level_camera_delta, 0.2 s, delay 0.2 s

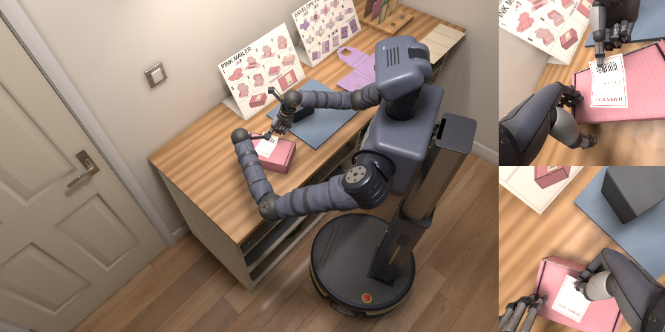R -45 1274 1054, -63 62 -46, 28 74 61, 0, tips 16 41 124, 17 50 125, 7 44 63, -10 42 57, -22 41 52. L -138 1279 966, 0 99 -11, 4 -11 -99, 71, tips 15 -4 124, 21 -90 125, 4 -89 125, -13 -91 121, -27 -92 108. Base. Camera 2184, -9 82 57, 99 11 0

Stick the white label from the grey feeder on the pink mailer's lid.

R501500500t502519492i504481490m500501499r500500500l500500500 L501502499499500500501t500500500i500499500m500499500r500500500l500500500 B500500500
